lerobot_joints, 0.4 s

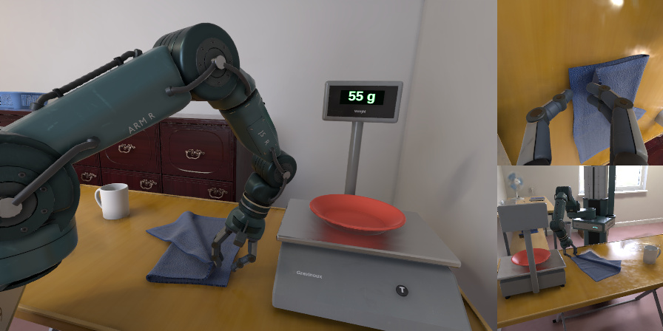R joints 27 -44 51 91 21 55 -144, 473 92 39, -31 21 -93, -77 52 38, 18, tips 0 -17 123, 10 15 123, -10 16 123. Torso joints 445. Camera 270 -364 360, 46 86 -23, 88 -47 2
{"j1.pos": 27.0, "j2.pos": -43.7, "j3.pos": 50.5, "j4.pos": 90.7, "j5.pos": 21.0, "j6.pos": 54.8, "j7.pos": -144.0, "grip.pos": 17, "thumb_x.pos": 0.0, "thumb_y.pos": -16.8, "thumb_z.pos": 122.6, "index_x.pos": 9.7, "index_y.pos": 15.4, "index_z.pos": 123.3, "middle_x.pos": -9.7, "middle_y.pos": 15.8, "middle_z.pos": 123.0, "t1.pos": 444.6}

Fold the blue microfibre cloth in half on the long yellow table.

{"j1.pos": 24.3, "j2.pos": -50.8, "j3.pos": 40.0, "j4.pos": 96.8, "j5.pos": 18.0, "j6.pos": 53.7, "j7.pos": -141.2, "grip.pos": 40, "thumb_x.pos": 0.0, "thumb_y.pos": -28.8, "thumb_z.pos": 122.6, "index_x.pos": 9.7, "index_y.pos": 27.5, "index_z.pos": 123.3, "middle_x.pos": -9.7, "middle_y.pos": 27.8, "middle_z.pos": 123.0, "t1.pos": 444.6}
